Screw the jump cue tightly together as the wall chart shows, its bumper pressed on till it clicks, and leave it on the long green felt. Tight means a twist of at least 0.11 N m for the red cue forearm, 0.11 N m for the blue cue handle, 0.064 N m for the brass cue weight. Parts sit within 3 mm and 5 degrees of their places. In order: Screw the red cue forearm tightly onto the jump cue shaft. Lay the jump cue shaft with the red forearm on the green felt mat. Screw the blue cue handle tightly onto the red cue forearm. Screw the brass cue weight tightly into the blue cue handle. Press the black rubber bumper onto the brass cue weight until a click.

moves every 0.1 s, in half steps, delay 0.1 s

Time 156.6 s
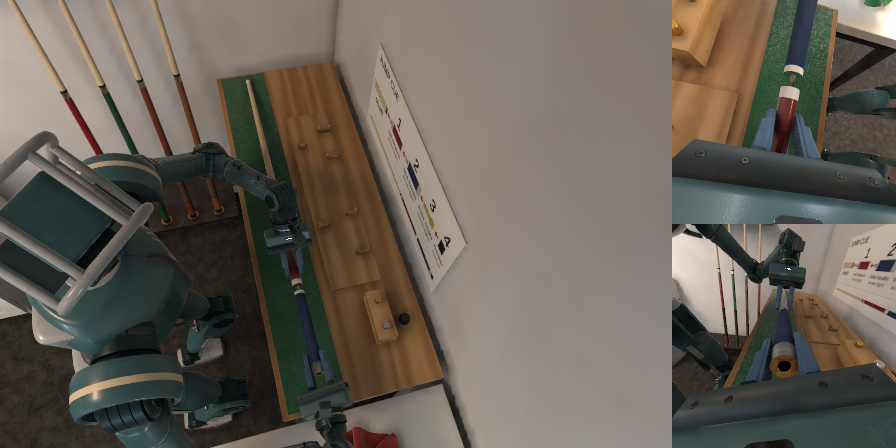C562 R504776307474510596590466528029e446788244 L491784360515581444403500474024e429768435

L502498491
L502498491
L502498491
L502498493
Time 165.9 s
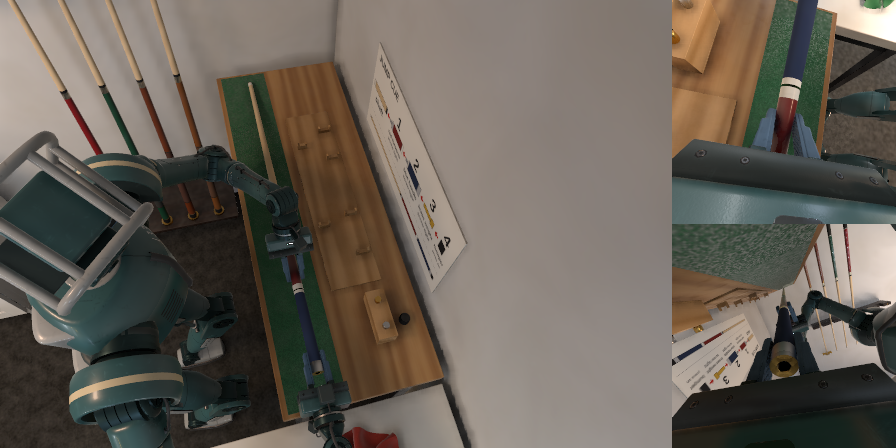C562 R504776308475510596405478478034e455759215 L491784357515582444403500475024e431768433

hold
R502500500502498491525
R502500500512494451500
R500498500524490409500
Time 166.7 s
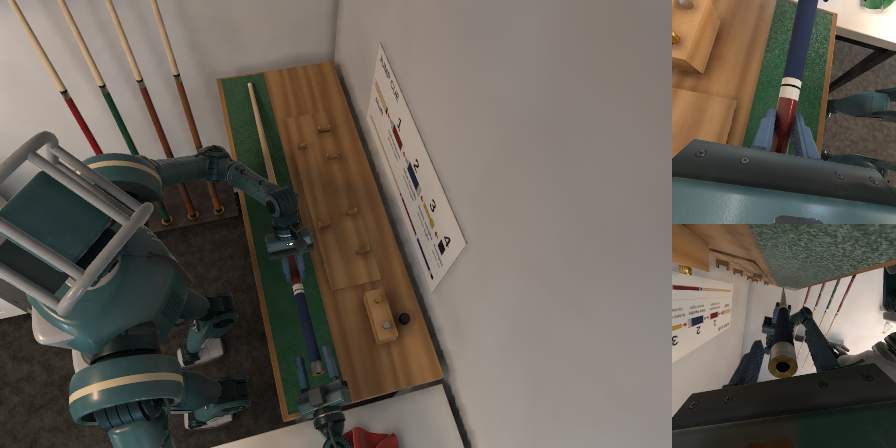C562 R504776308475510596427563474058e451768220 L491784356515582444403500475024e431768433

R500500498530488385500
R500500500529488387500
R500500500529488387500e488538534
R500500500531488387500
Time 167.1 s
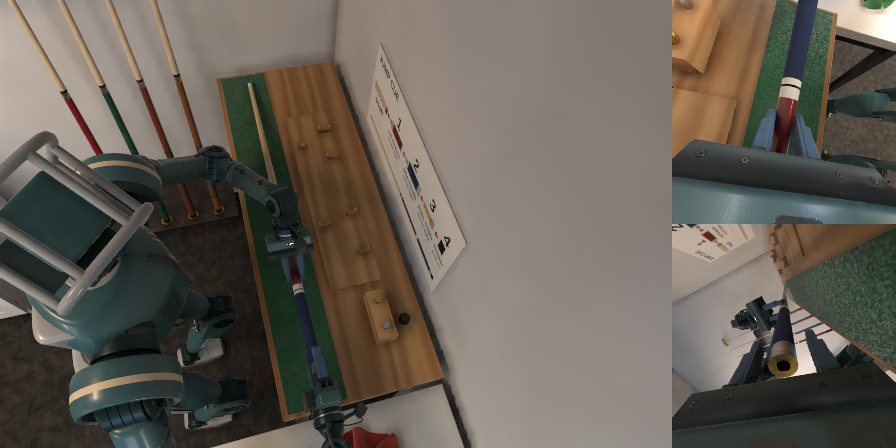C562 R504776308475510596504599491058e448776226 L491784356515582444403500475024e431768433

R500500500530488385500
R502500500528488385500
R500500500529488387500
R500500500529486387500
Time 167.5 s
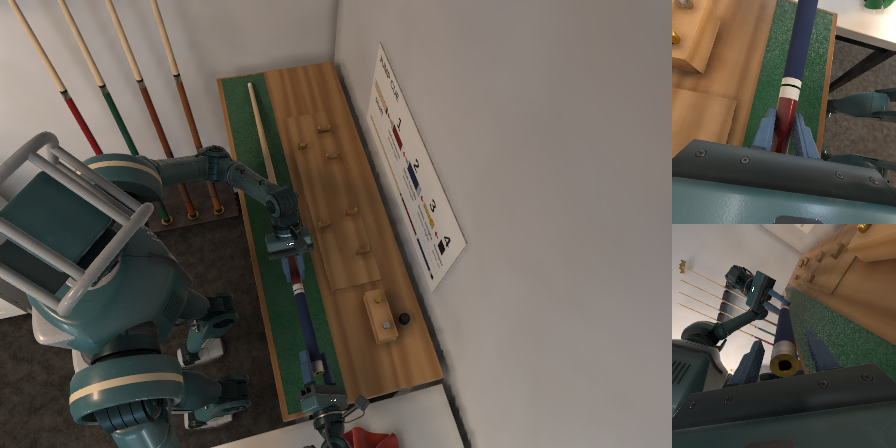C562 R504776308475510596578560514058e446782233 L491784356515582444403500475024e431769433

R500500500528486385500
R502498500529488387500e497522538
R500498500531488387500
R500500500530486385460
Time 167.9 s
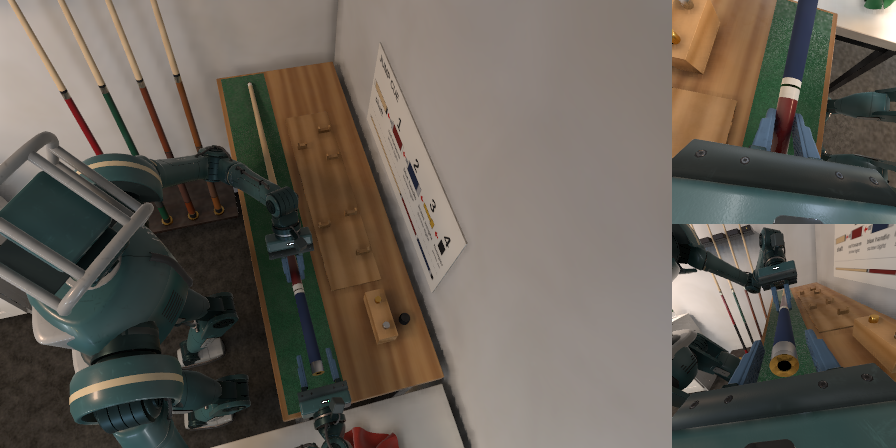C562 R504776307475510596593476527058e445787241 L491784356515582444403500475024e431768433

R500500500528488385460
R500500502526488394460
R500500500516492434460
R500500500506498476460
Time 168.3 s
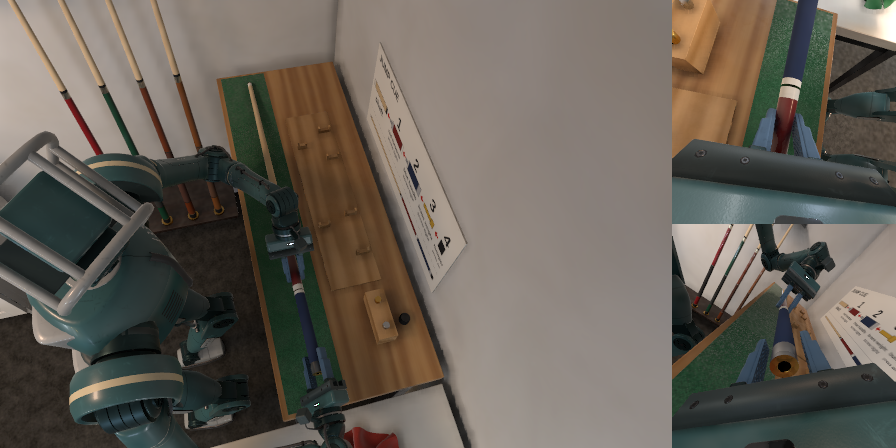C562 R504776308475510596544413521036e445789245 L491784356515582444403500475024e431768433

hold
hold
hold
hold
R500500500488504549500
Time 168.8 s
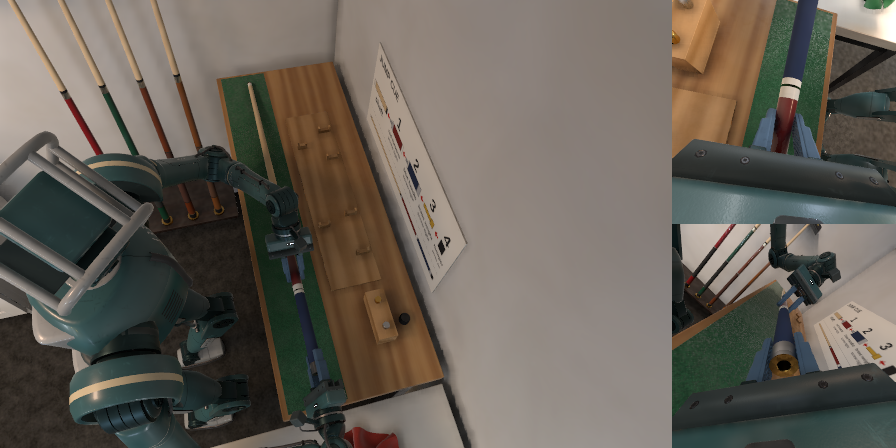C562 R504776308475510596540411520028e445789245 L491784357515582444403500475024e431768433

R500500500475510597500e501490481
R498500500471512613500
R498500500472512615500
R499500502472512615500
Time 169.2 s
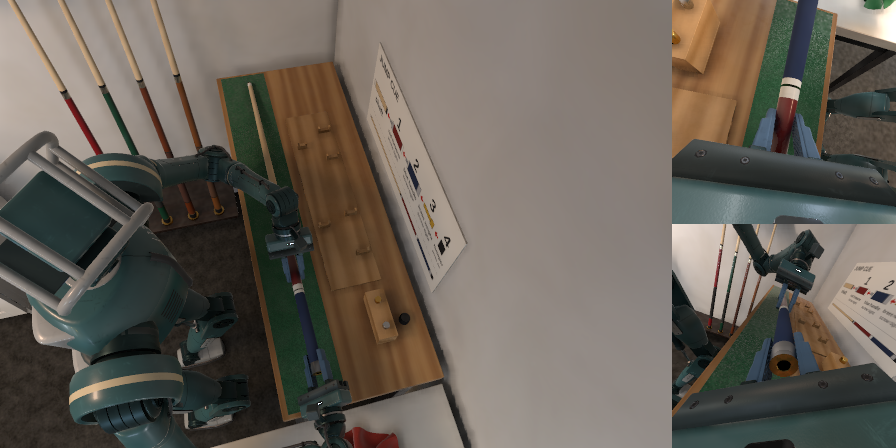C562 R504776308475510596588460527028e445786240 L491784357515582444403500475024e431768433

R500500502472512615500
R499500502470512615500
R498500500470512615500e503482472
R498500500470512615500
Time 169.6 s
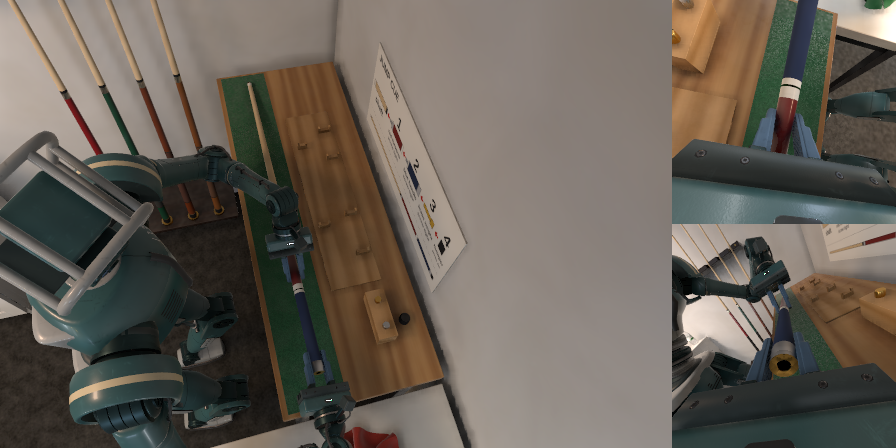C562 R504776308475510596587546518028e446782233 L491784357515582444403500475024e431768433

R498500500472512615500
R499500502471512613500
R497498503471510613500
R496498501472510615500
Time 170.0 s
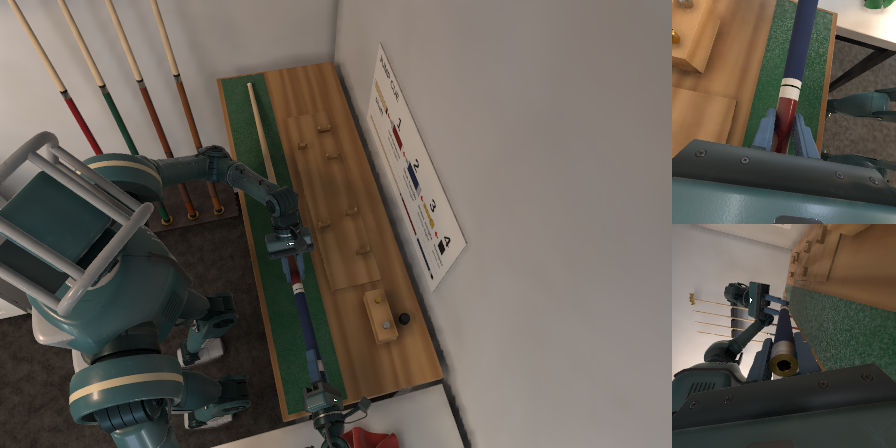C562 R504776308476510597521598495028e448776226 L491784357515582444403500475024e431768433

R496500501470510617500
R499500502472510615500e515470478
R499500502472512615500
R499500502469512613500
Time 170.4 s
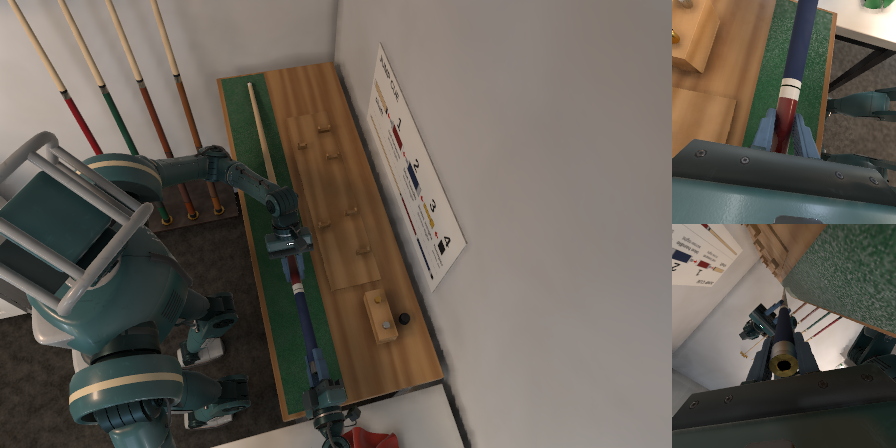C562 R504776308475510596439576476028e451768220 L491784357515582444403500475024e431768433

R499500502470512615500
R499500502470512615500
R497500503471510611500e515472486
R496500501476508591500
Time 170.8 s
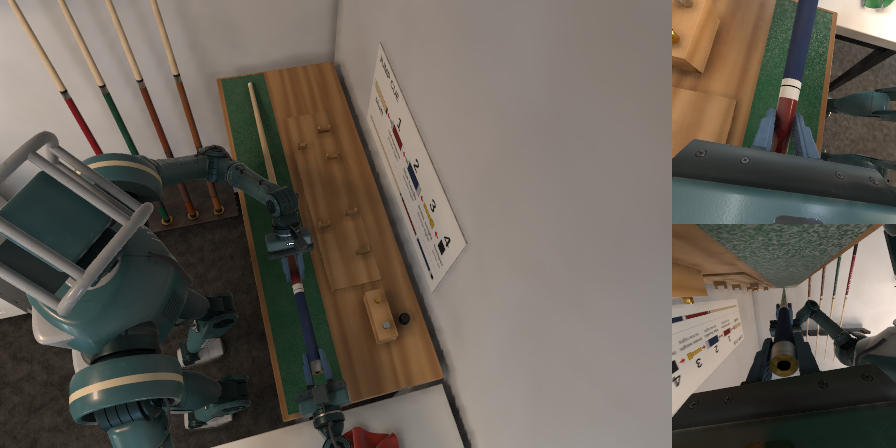C562 R504776308476510597403496476028e454761215 L491784357515582444403500475024e431768433

R496500501483504564515
R499500502492500533505
hold
hold
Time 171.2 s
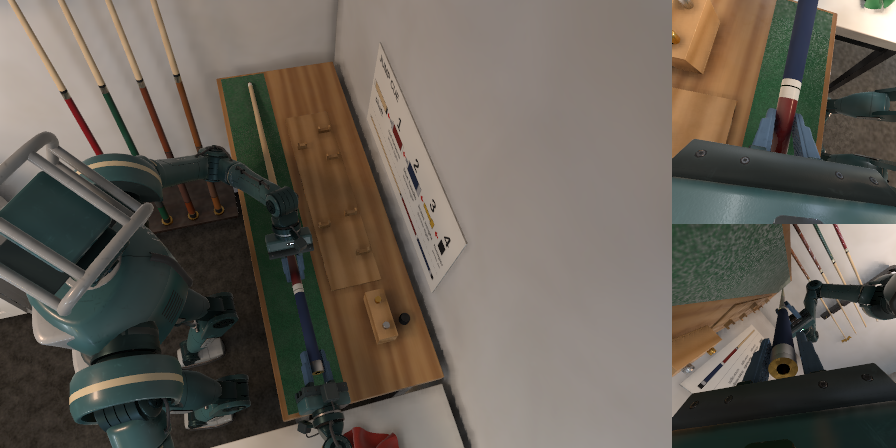C562 R504776308475510596412456482033e456759214 L491784356515582444403500475024e432769433

R500498500502500491525
R500498500511496454500
R500500500523490412500
R500500500528488394500
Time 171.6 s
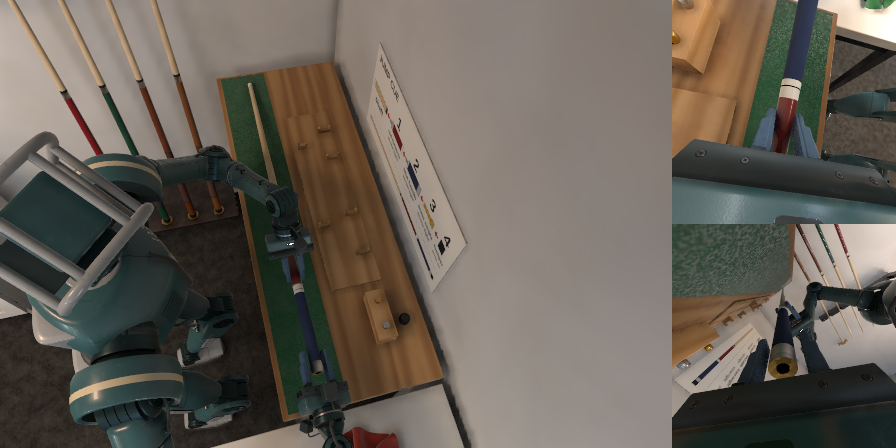C562 R504776308475510596405479478052e455761215 L491784356515582444403500475024e431769433

R500500498529488389500e482536519
R500500500527488390500
R500500500527490390500
R500500500530488391500
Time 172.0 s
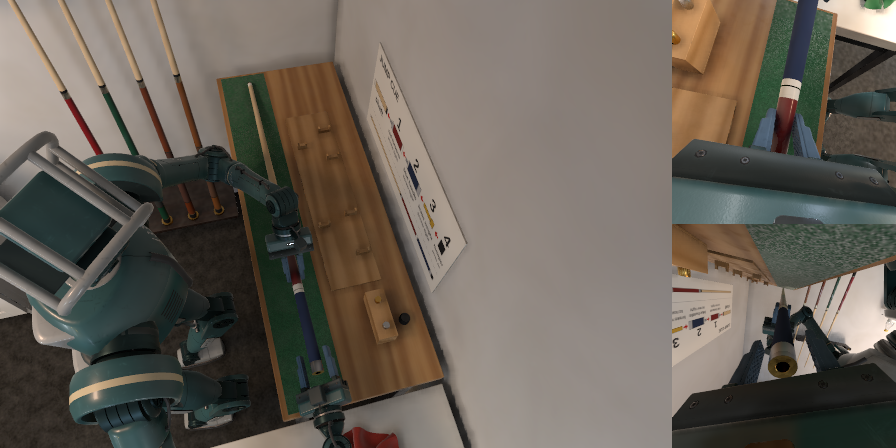C562 R504776308475511596425560474058e451768220 L491784356515582444403500475024e431768433

R500500500530488391500
R502500500528488392500e487536530
R500500500528488392500
R500500500528488392500
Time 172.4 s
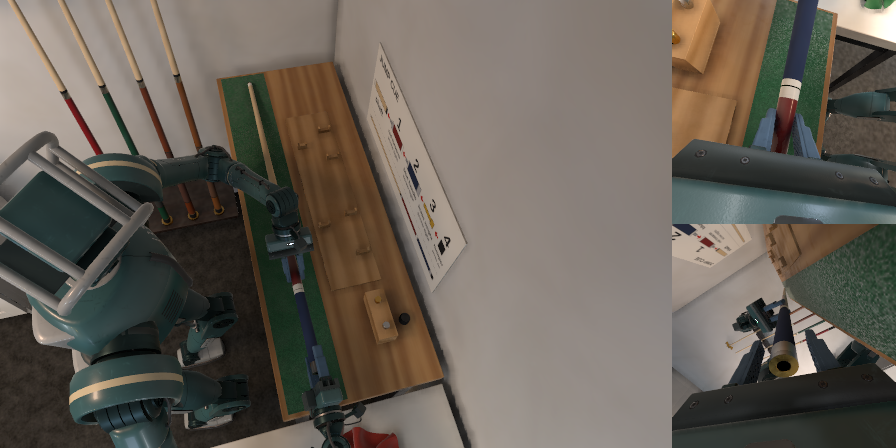C562 R504776308475510596497599489058e448776226 L491784356515582444403500475024e431768433

R500500500529488389500
R500500500530488391500
R502500500528488392500
R500498500527488390500
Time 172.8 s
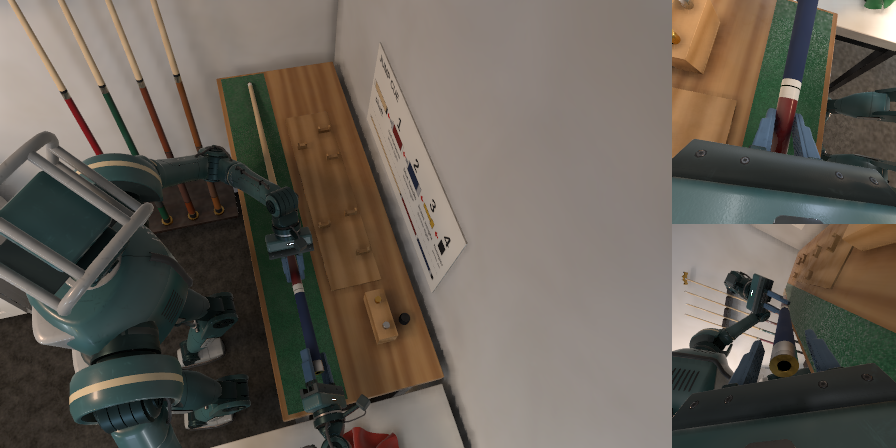C562 R504776308475510596572569512058e447782232 L491784356515582444403500475024e431768433

R500498500528488392500e495524536
R500500500529488389500
R500500500529488389500
R500500500527488390500
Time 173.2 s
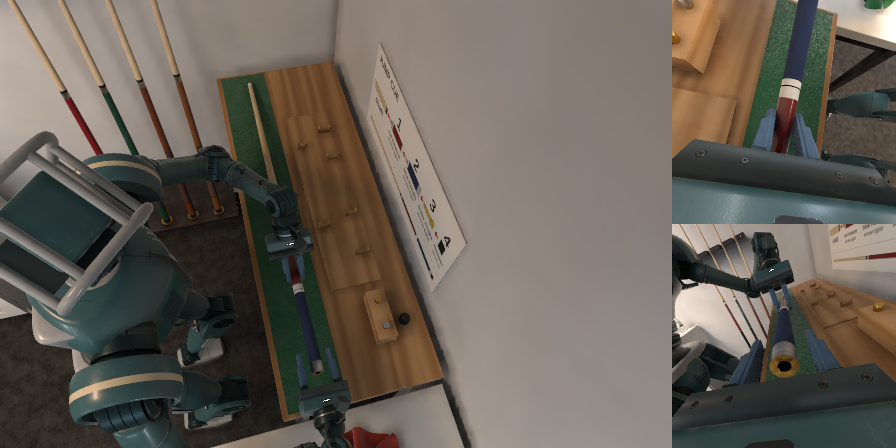C562 R504776308475510596596490526058e445786240 L491784356515582444403500475024e431768433

R500500500527488390500
R500500500528488392500
R500500500527488390460e500514533
R500500500527486390460
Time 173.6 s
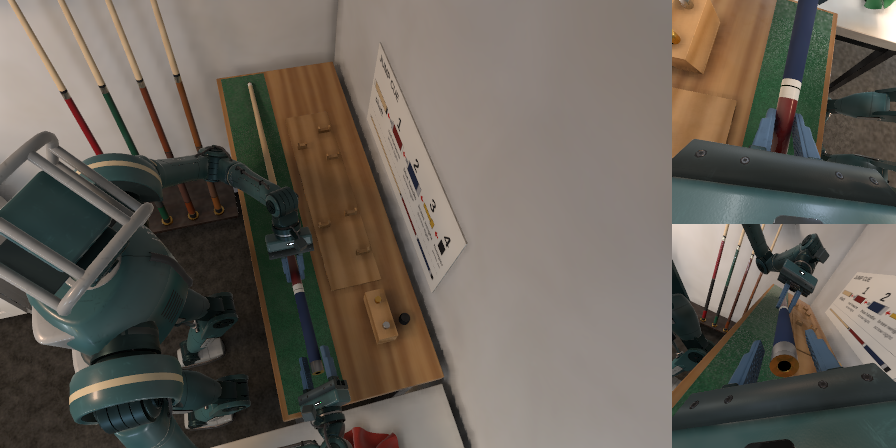C562 R504776308475510596554419522058e445789246 L491784356515582444403500475024e431768433

R500498500525488398460
R500500500517492436460
R500500500506498476461
hold
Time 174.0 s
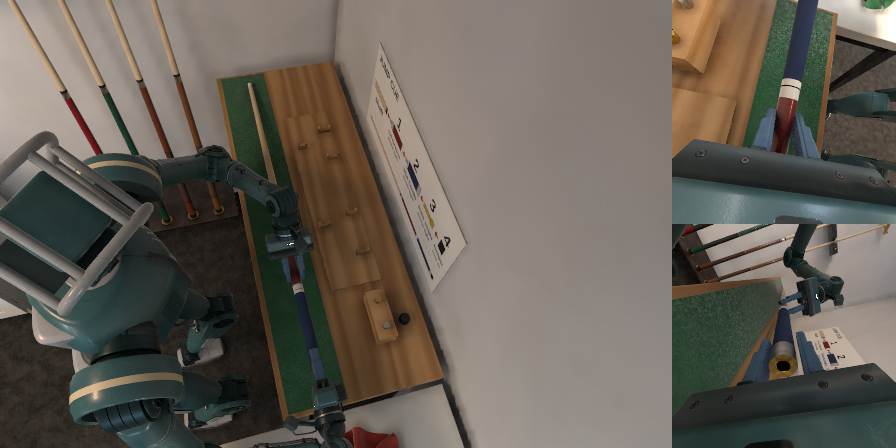C562 R504776308474510596497401509028e445790249 L491784356515582444403500475024e431768433

hold
hold
hold
R500500500488506549500
R500500502475510597500
